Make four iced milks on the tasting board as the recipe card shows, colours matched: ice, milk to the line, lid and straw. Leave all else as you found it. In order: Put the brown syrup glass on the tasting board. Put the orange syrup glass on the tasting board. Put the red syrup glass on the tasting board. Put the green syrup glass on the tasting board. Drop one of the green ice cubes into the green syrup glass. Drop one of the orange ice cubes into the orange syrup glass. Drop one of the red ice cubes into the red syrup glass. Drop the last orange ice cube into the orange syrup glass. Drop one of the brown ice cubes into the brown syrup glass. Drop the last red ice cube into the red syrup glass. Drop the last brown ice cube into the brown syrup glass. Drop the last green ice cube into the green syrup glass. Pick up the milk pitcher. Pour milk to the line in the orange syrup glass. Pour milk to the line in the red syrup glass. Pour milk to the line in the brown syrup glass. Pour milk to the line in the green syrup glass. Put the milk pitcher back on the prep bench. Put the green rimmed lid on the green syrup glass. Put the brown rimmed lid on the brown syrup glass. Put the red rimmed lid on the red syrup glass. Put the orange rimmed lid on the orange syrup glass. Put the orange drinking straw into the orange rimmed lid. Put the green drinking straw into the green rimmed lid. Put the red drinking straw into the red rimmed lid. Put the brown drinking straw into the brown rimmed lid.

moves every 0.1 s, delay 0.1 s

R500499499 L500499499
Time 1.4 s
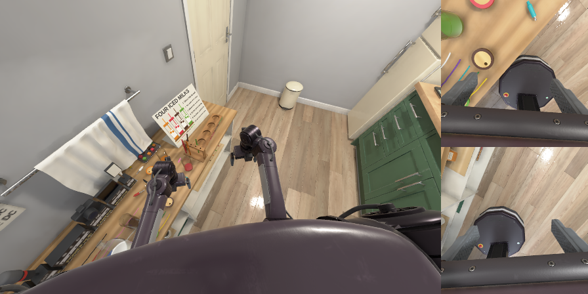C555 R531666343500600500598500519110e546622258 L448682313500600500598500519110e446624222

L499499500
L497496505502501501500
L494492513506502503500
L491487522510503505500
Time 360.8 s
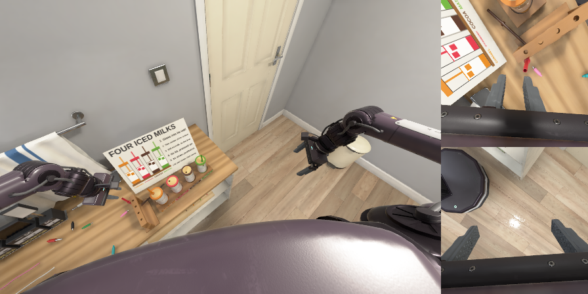C555 R589647332474596504516500599110e630551264 L391658299500599517497517401026e371552225

hold
L501505496496500500500
L503511493492499500500e501499523
L504517491489499500500
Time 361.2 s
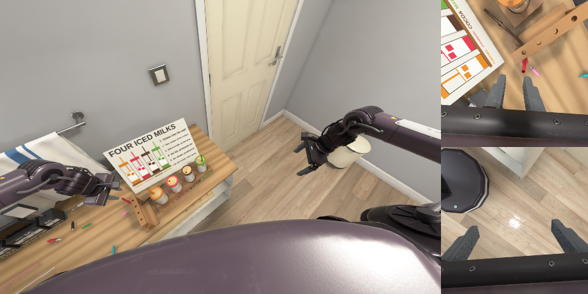C555 R589647332474596504516500599110e630551265 L391660299500599513498513401026e371553227

L503520492489499501500
L502523493493499501500
L501522497
L500520498
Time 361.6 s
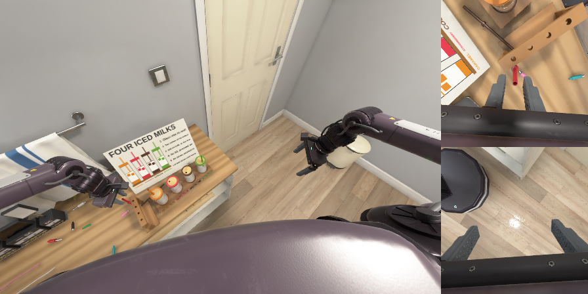C555 R589647332474596504516500599110e630551264 L392670295500600500499500400026e373555238

L500517498
L500510499
hold
L500500499
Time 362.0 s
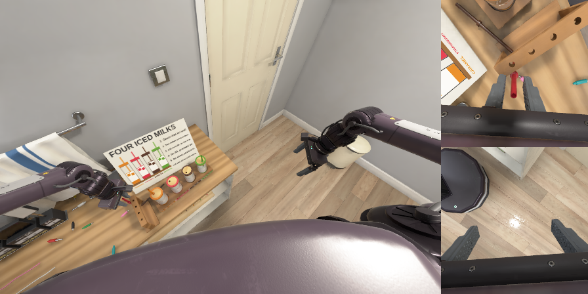C555 R589647332474596504516500599110e630551264 L392676296500600500499500400026e374558242

L500499499500500500480
hold
L500499499
hold
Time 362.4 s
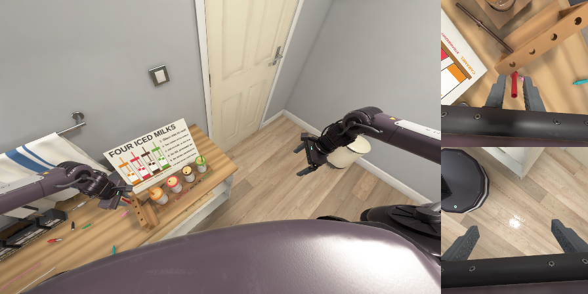C555 R589647332474596504516500599110e630551264 L392676296500600500499500400025e374558242

hold
L500500499
hold
L500500499500500500497
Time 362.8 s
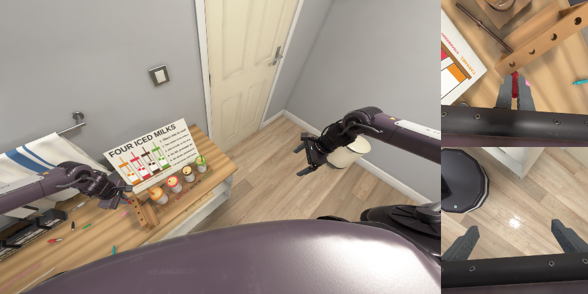C555 R589647332474596504516500599110e630551264 L392676296500600500499500400007e374558242

hold
hold
L499489498
L499477498
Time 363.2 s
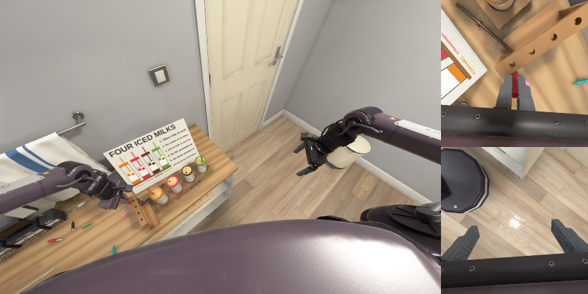C555 R589647332474596504516500599110e630551264 L392676295499600500499500400007e374558242

L498468498
L498465497
L498464498
L500464500
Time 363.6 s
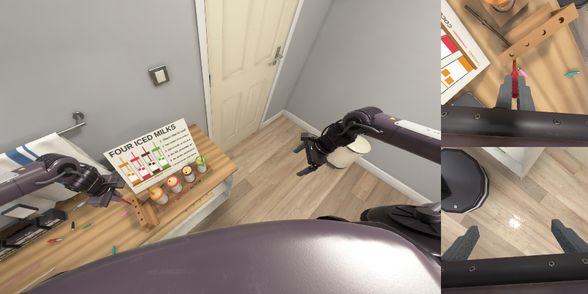C555 R589647332474596504516500599110e630551264 L392662295499600501499501400007e372554235

L503466506499502500500
L508470515500505500500
L517479527500508499500e504493530
L523487537500510500500e508493543
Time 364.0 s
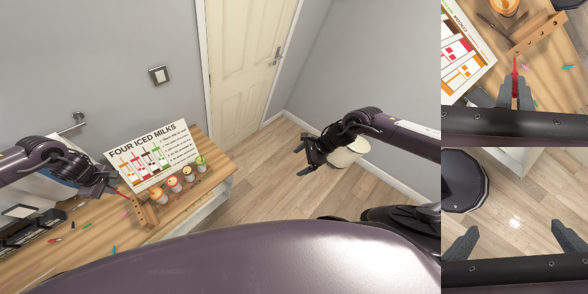C555 R589647332474596504516500599110e630551265 L394648300500600501494501400007e372551234

L527491541500511500500e512495548
L531492538500512500500
L537492531500513500500
L543493521500513500500
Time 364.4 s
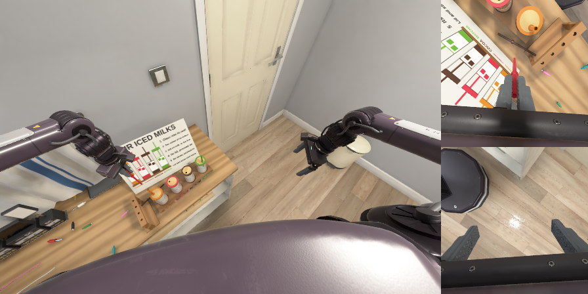C555 R589647332474596504516500599110e630551264 L407644317500600500477500403007e377549252

L547493511501512500500
L549493503501512500500
L548493497500511500500e517495525
L544494496500510500500e519487525
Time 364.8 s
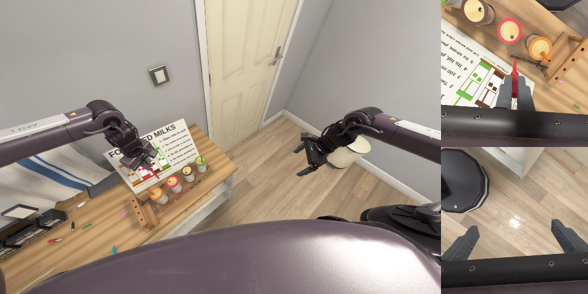C555 R589647332474596504516500599110e630551264 L428641322500600501459500409007e384548265

L533495497500508500500e518487521
L522497497500505499500e512490513
L511499497500503499500
hold
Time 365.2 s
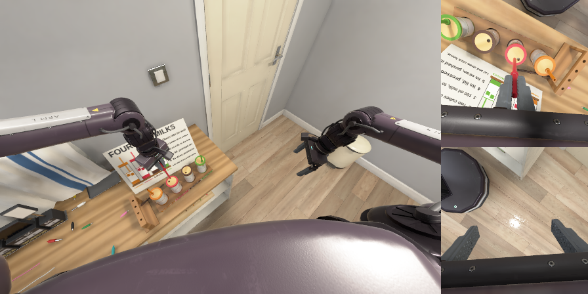C555 R589647332474596504516500599110e629551264 L441639321500600500450500414007e390543274

hold
hold
L499499499
hold
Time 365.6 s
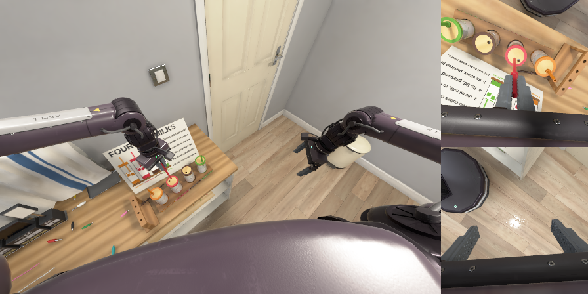C555 R589647332474596504516500599110e630551264 L441639321500600500449500414007e391542274

L497502498
L492508496
L489512495
L490512495
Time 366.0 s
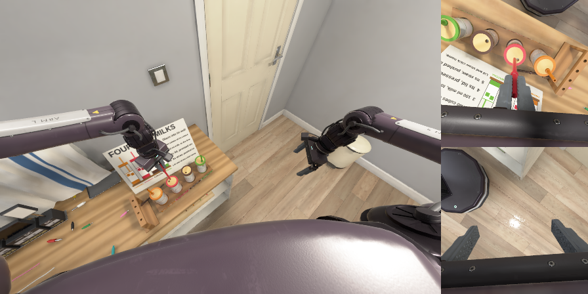C555 R589647332474596504516500599110e629551264 L439641320500600500449500414007e389543273

L494511497
L498510498
L500507499
hold
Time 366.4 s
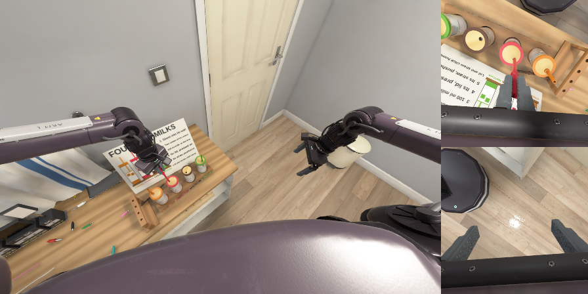C555 R589647332474596504516500599110e630551264 L437646319500600500449500414007e389546273

hold
L499499498
hold
L500505499500500501500
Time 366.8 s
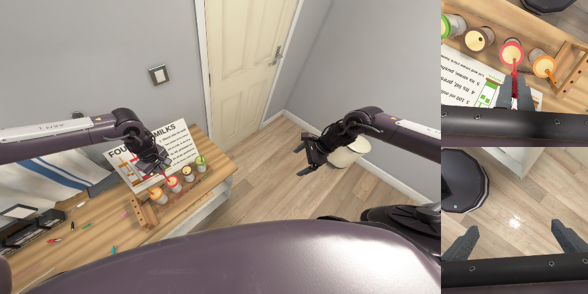C555 R589647332474596504516500599110e629551264 L437647319500600500449500414007e389546273

L502514499500500503500
L503523499500500504500
L502527499499500505500
L501528499499500505500
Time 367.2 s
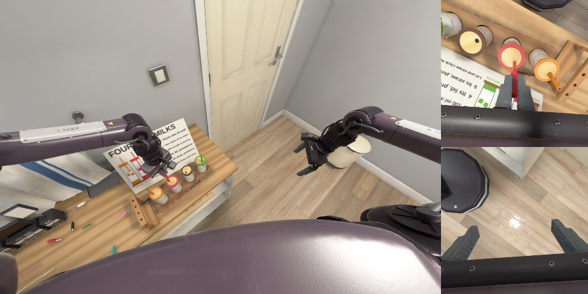C555 R589647332474596504516500599110e629551264 L438654320495600500449497414007e392549276

L500526499500500504500e515511513
L499522498
L498516498
L498510498
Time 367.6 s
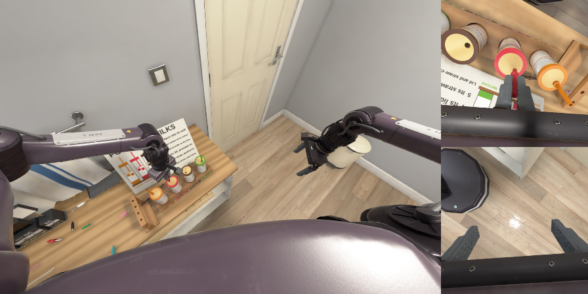C555 R589647332474596504516500599110e629551264 L438665319490600499449494414007e397554281

L499504499500500500500
L499501499
hold
hold
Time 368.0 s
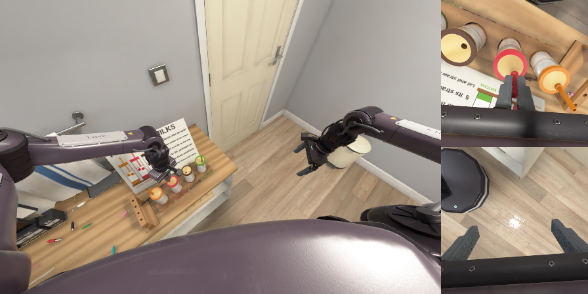C555 R589647332474596504516500599110e629551264 L438667320490600499449494414007e398556281

L499500498501500498500
L498500498501500495500
L497501499501500494500
L497503499501500495500
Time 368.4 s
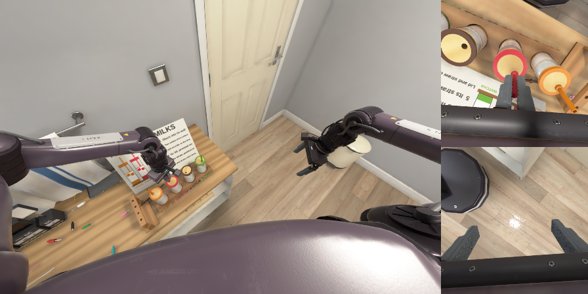C555 R589647332474596504516500599110e629551264 L438667319495600500449497414007e396556279

L498505499500500496500
L499505499500500497500
L499503499
L499502498
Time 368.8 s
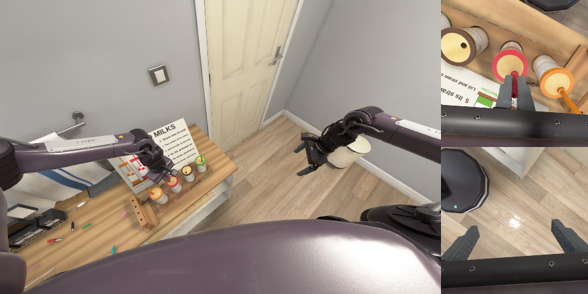C555 R589647332474596504516500599110e629551264 L437669320500600500449500414007e394557277

hold
hold
L499501498
L499499498500500500519
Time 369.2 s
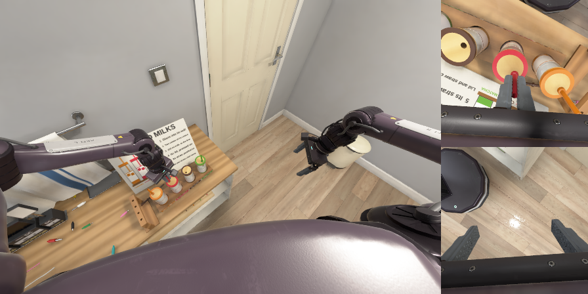C555 R589647332474596504516500599110e629551264 L437669320500600500449500414007e393557277

hold
hold
hold
hold
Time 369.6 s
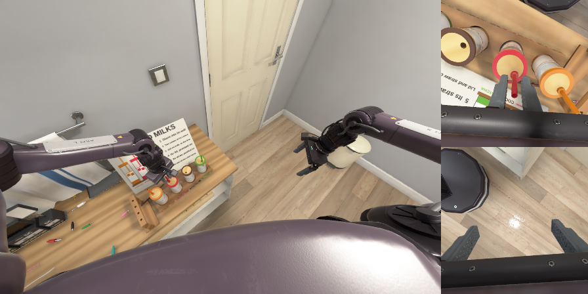C555 R589647332474596504516500599110e629551264 L437669319500600500449500414026e393557277

hold
hold
hold
hold
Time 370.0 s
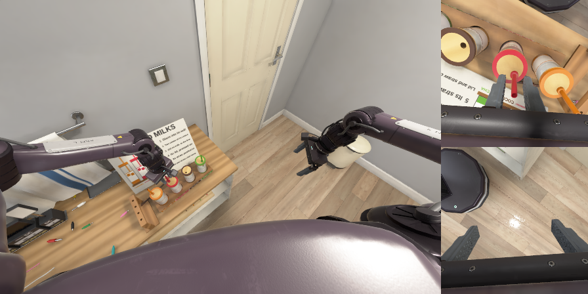C555 R589647332474596504516500599110e629551264 L437669319500600500449500414026e393557277

hold
hold
hold
L499487499
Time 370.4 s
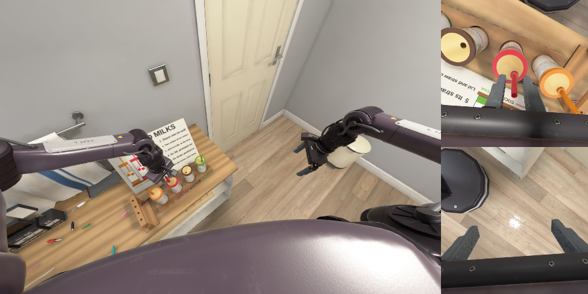C555 R589647332474596504516500599110e629551264 L437669319500600500449500414026e393557277

L499474499
L499465499
L499462498
L499467498e496482496
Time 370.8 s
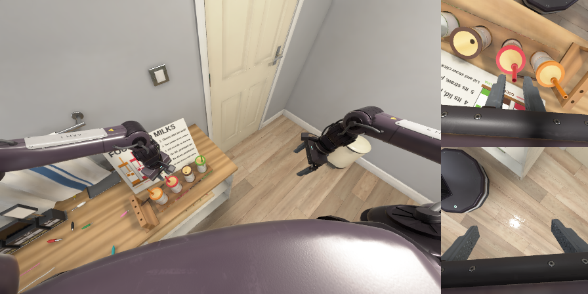C555 R589647332474596504516500599110e630551264 L437657319500600501449500414026e391552275

L499476499
L499487499
hold
hold
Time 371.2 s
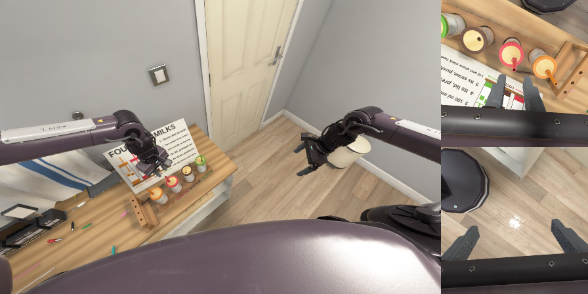C555 R589647332474596504516500599110e629551264 L437648319500600500449500414026e389546273

hold
B500500501
B503504510
B507511527
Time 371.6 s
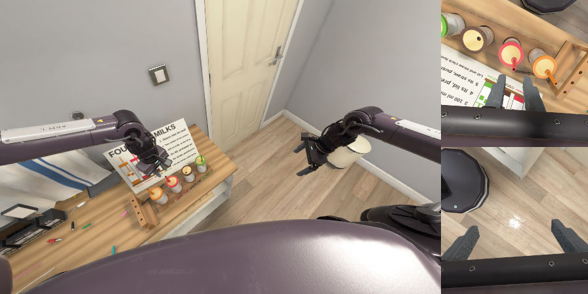C555 R589647332474596504516500599110e630551263 L437648319500600500449500414026e389546273

B511518544
B514522555
B516524559
B515522555
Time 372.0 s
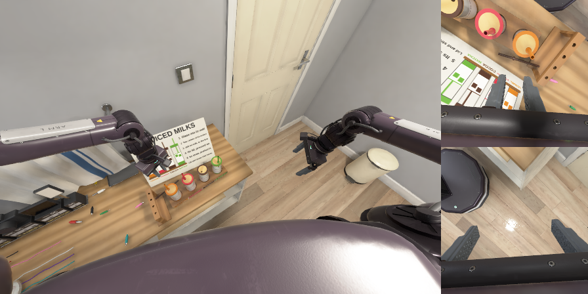C555 R588647332474596504516500599110e631551260 L436649320500600500449500414026e391547275

B511518544
L505496496 B507511528
hold
hold
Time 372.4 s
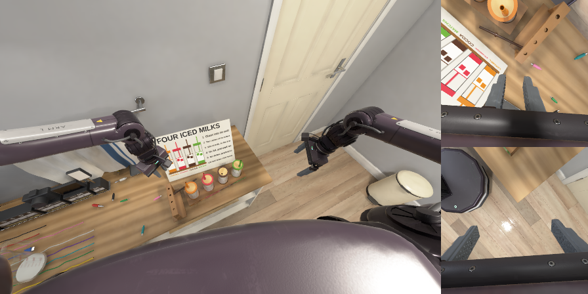C555 R590646331475597504516500599110e632550262 L438648319500600500449500414026e392546272

hold
hold
hold
hold
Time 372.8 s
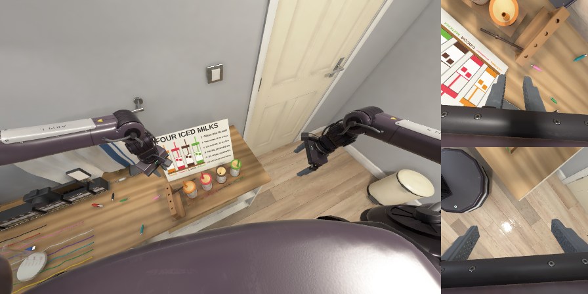C555 R589647332474596504516500599110e628551264 L437648320499600500449500414026e388546273

hold
hold
hold
hold
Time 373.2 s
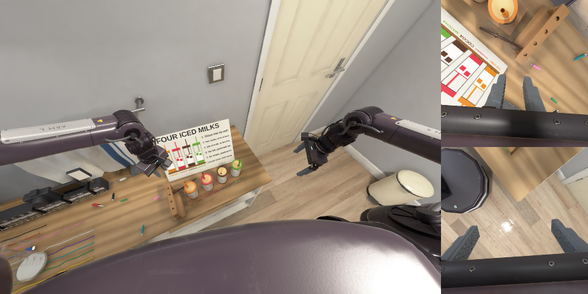C555 R589647332474596504516500599110e630551264 L437648319500600500449500414026e390546273

L500503500500504499500
L501507501500510498500
L502511502499516498500
L504513503499520497503
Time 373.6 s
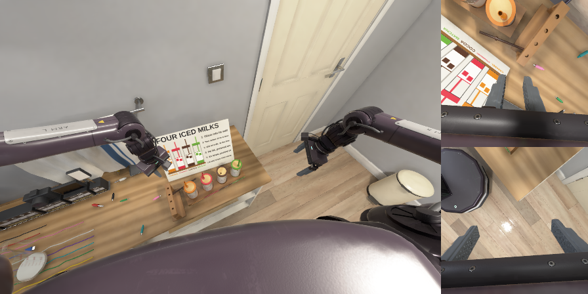C555 R589647332474596504516500599110e629551264 L438650320501600500441501420026e389547273

L505515503500524496500
L505517503500526496500
L506518504499526496500
L505518504499527496494
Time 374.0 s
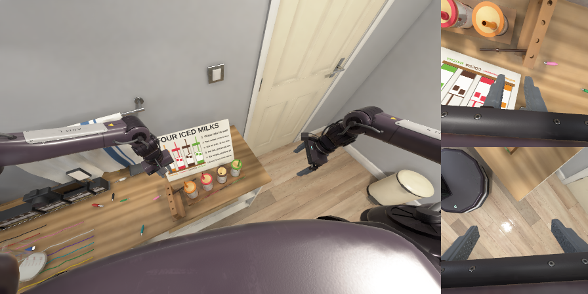C555 R589647332474596504516500599110e629551264 L440658322506600497416504447029e392549276

L505517504500527495500e513503512
L505517504500527495493
L505517504499527496500
L505518503499527496500
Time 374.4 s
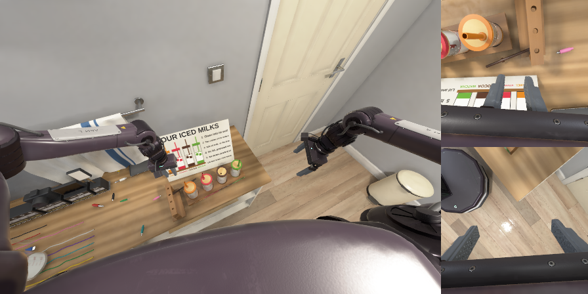C555 R589647332474596504516500599110e629551264 L443666324511599492402509485028e398552281

L505517503500527496500e516513511
L504517503500526496500e516516510
L504517503499526496500e520515511
L504517503499527496500e522516511
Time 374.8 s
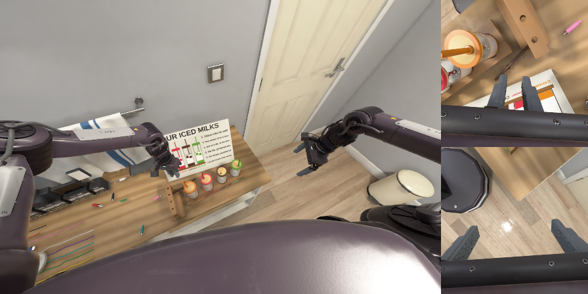C555 R589647332474596504516500599110e629551264 L445674326512598486404515525022e404556286

L505518504500527495503e522519510
L505517504500526495500e523518509
L503515502500524496500e522517508
L502512502500520497500e520515505
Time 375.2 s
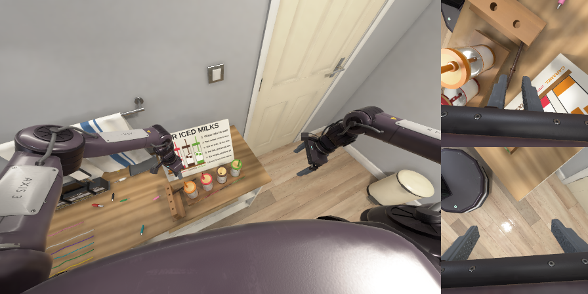C555 R589647332474596504516500599110e629551263 L447682328512597480423522560022e413563290

L502509501500515498503e518513505
L501506500500510499494
hold
hold
